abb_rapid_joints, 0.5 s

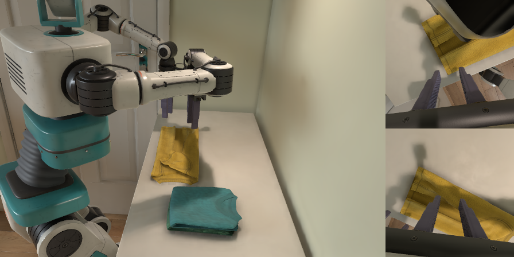R joints 90 16 -94 80 -89 86 85, 501 -47 88, -1 0 -100, -35 -94 0, 42. L joints 104 22 -114 91 104 -71 7, 479 91 86, 0 -1 -100, -84 -55 0, 42. Torso joints 307. Base. Camera -226 -885 630, 58 67 -45, 77 -64 5
T_ROB_R: MoveAbsJ [89.6,16.0,-93.9,80.0,-89.2,86.1,84.5], vmax, fine, tool0;
T_ROB_R: g_MoveTo 42.2;
T_ROB_L: MoveAbsJ [104.4,22.2,-114.4,91.4,103.8,-70.9,7.1], vmax, fine, tool0;
T_ROB_L: g_MoveTo 42.1;
Set_torso [307.0];
Set_base [0.0,0.0,0.0];

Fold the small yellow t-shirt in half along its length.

T_ROB_R: MoveAbsJ [87.6,6.5,-94.2,63.4,-89.9,84.7,90.3], vmax, fine, tool0;
T_ROB_L: MoveAbsJ [103.3,21.6,-115.3,91.6,103.0,-69.5,18.0], vmax, fine, tool0;
